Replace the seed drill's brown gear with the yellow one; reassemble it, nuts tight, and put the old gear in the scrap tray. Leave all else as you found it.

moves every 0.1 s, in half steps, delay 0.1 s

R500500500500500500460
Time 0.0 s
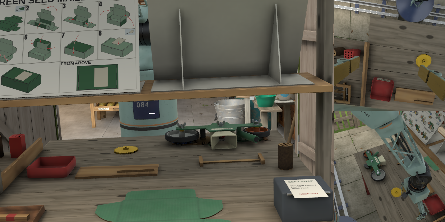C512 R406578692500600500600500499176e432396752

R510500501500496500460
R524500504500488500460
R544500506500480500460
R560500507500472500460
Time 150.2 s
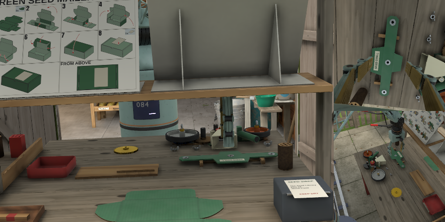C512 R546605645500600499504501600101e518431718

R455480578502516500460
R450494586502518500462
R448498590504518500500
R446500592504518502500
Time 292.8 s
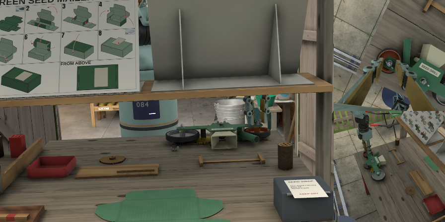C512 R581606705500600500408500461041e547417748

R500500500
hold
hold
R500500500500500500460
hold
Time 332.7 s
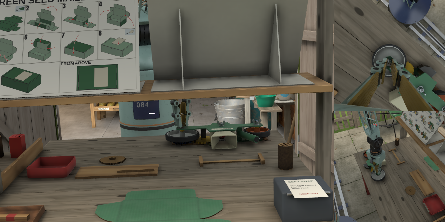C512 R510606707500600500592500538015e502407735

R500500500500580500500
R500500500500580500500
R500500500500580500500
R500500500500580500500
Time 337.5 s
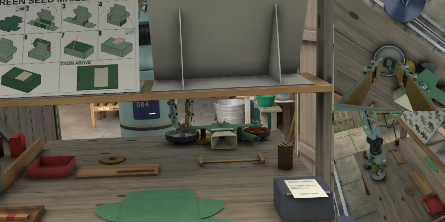C512 R510606707500600500587500549041e502407735

R500500500500422500500
R500500500500422500500
R498500500500422500500
R500500500500422500500
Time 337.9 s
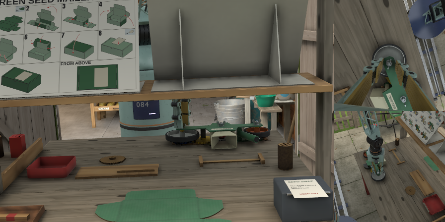C512 R510606707500600500543500590041e502407735

R500500500500422500500
R500500500500424500500
R500500500500424500500
R500500500500422500500
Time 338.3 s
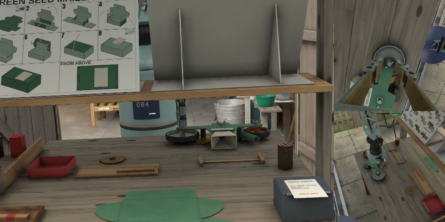C512 R510606707500600500485500599041e502407735

R500500500500422500500
R500500500500424500500
R500500500500424500500
R500500500500422500500
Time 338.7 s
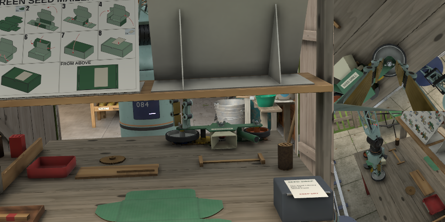C512 R510606707500600500431500573041e502407735

R500500500500422500500
R500500500500422500500
R500500500500422500500
R500500500500432500500
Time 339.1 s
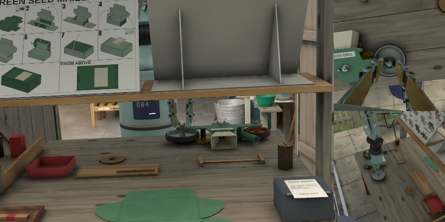C512 R510606707500600500402500520041e502407735

R500500500500462500500
hold
hold
R500500500500502500460
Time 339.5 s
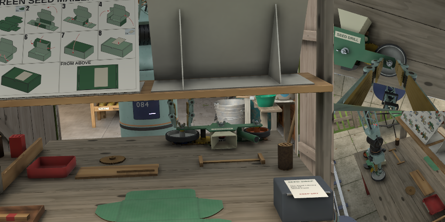C512 R510606707500600500401500488041e502407735

hold
hold
hold
hold
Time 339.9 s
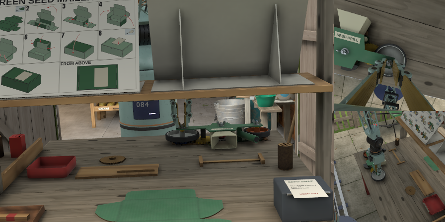C512 R510606707500600500401500489016e502407735

hold
hold
R500500500500522498500
R500500500500554498500
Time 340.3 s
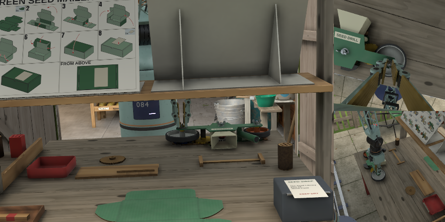C512 R510606707500600500401500489015e502407735

R500500500500572500500
R500500500500574502500
R500500500500574500500
R502500500500574500500
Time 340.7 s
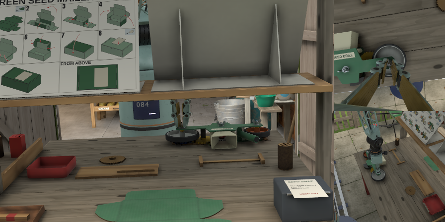C512 R510606707500600500410500543015e502407735

R500500500500572500500
R500500500500572500500
R500500500500574500500
R500500500500574502500
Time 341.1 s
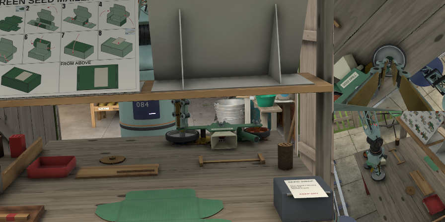C512 R510606707501600500442500581015e502407735

R500500500500574500500
R502500500500572498500
R500500500500572500500
R500500500500572500500
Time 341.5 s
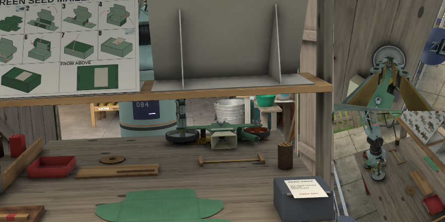C512 R510606707500600500503500600015e502407735

R500500500500570498500
R500500500500568500500
R500500500500550502500
R500500500500526502500
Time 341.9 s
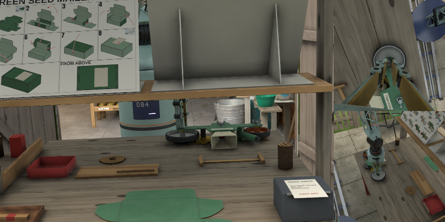C512 R510606707501600500547500588015e501407735

R500500500500518500500
hold
hold
R500500500500508500517
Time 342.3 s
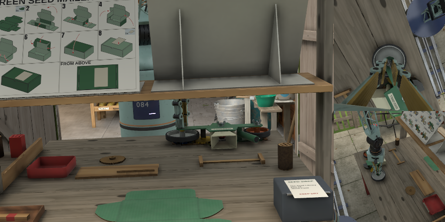C512 R510606707500600500554500584016e502407735

hold
hold
hold
hold
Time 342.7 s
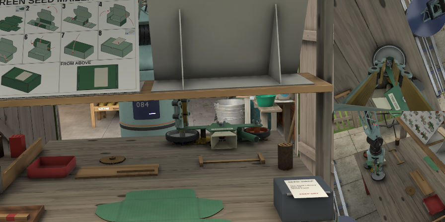C512 R510606707500600500556500583029e502407735

hold
R500494500
R500478500
R496466498498502500500
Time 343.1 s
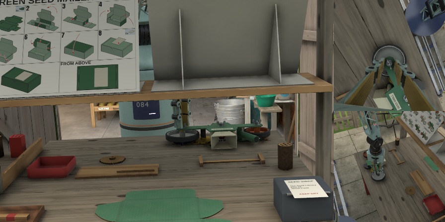C512 R510606707500600500557500582033e502407735

R483470486498508500500
R464482473498514500500
R442490457496522500500
R425494443494530499500
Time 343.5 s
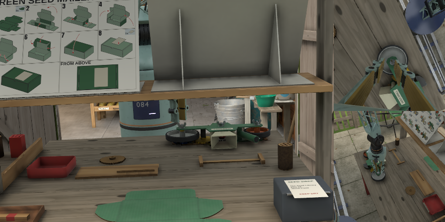C512 R506600704500600499562501579033e497402739

R417498434492534499500
R415500434492534499500
R413500434490534501500
R411500434490536501500
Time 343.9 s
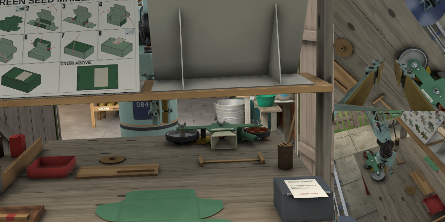C512 R489599690501600495579502561033e483404735

R411500434490536499500
R411500434490536499500
R412500432490534499500
R413506434490534499500
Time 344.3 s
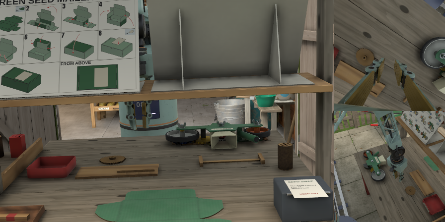C512 R470599676501599489593503537033e469406731

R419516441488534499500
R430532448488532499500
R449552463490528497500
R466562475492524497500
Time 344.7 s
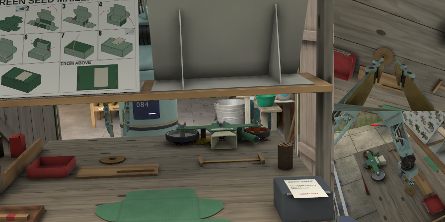C512 R451604662501598482600501510033e455415724

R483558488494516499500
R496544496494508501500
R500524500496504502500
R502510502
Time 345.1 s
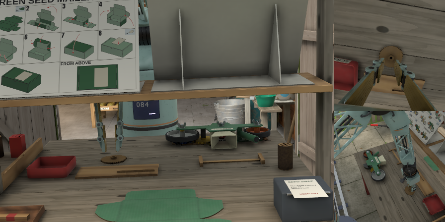C512 R448615659500598480600500499033e453422718

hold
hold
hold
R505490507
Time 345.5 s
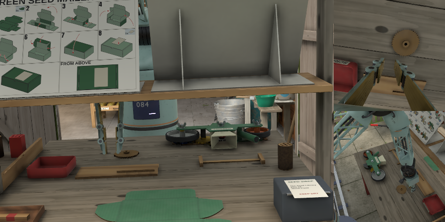C512 R448616659500598479600500499033e454422718

R509480513
R511484517
R509496515
R509500513
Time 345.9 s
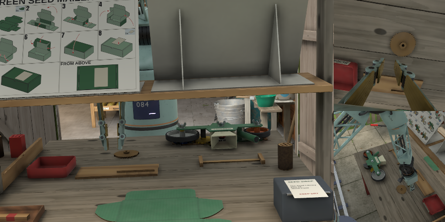C512 R450612662500598479600500499033e455419720

R509498515500500500500
R509498515
R509500515
R511498515
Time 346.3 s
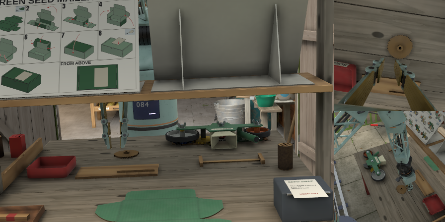C512 R452612665499598479600501499033e457418721

R511498515
R509502513
R503502508
R502502504
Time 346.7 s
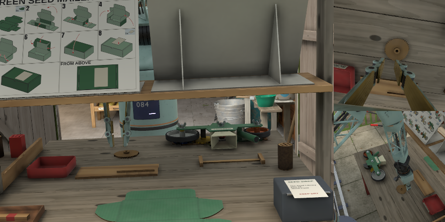C512 R454612667499598479600501499033e458417722

hold
hold
R500500500500500500500
hold
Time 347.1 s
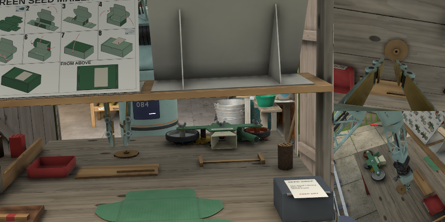C512 R454612668499598479600501499033e458417722

R500500500
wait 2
R504502504502500500500
R507504509504500498500
R507506511
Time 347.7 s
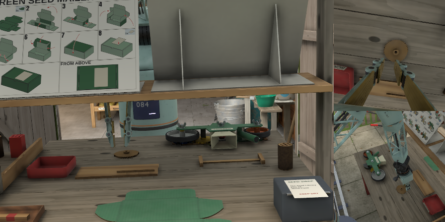C512 R455612669500598480600500499033e458417722

R505506510504500500500
R505504510506500501500
R505504510506500501500
R505506510506500501500
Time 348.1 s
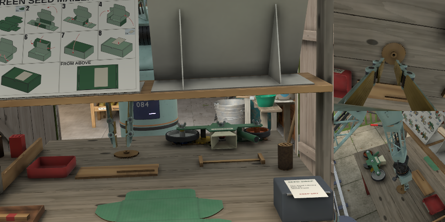C512 R456613671500598482600499499033e459417721

R511510517508500501500
R516512525512500501500
R514510523
R505506510504500500500
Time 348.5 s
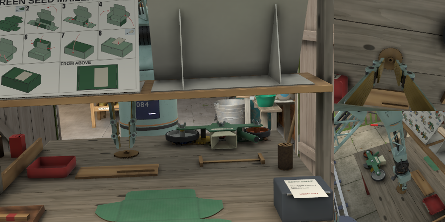C512 R458615675500599488600500499033e461418720

R502502504
hold
hold
hold
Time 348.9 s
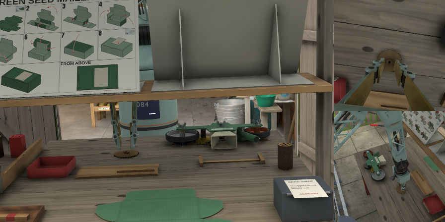C512 R459616676500599489600500499033e461419720

R498508498
R498518498
R500522500
R502518502
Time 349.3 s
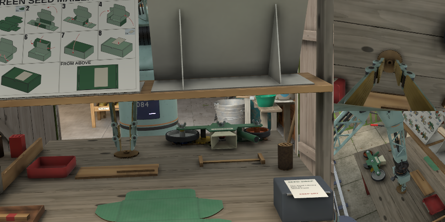C512 R459618676500599490600500499033e461420718

R500510500
hold
hold
hold
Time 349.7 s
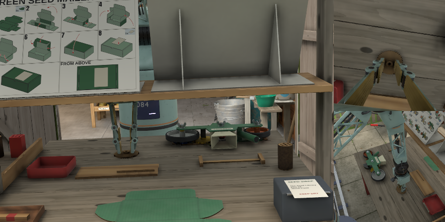C512 R459620676500599490600500499033e461422716

R500500500500502500467
hold
hold
hold
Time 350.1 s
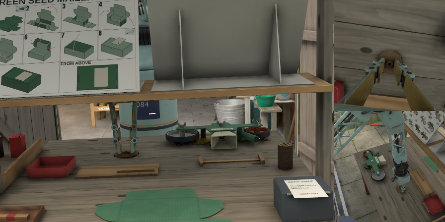C512 R459620676500599489600500498021e461422717

hold
hold
R500498500
R500482500
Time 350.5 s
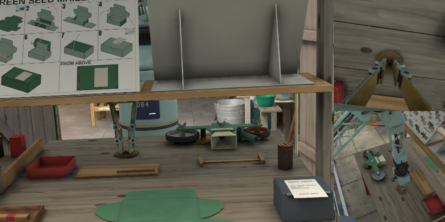C512 R459620676500599489600500498020e461422717

R496466498
R485456493
R474454482
R456460470
